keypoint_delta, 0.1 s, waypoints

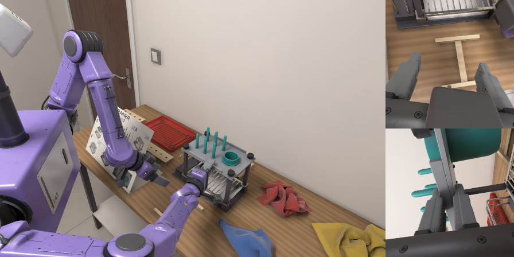R 97 632 708, 47 0 88, 0 100 0, 16. L -93 647 659, 58 75 32, 48 -1 -88, 80. Base. Camera 1691, 2 55 84, 100 -4 0

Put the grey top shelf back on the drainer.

R499505499500512499500479500 L499499500501501500500501500 B500500500
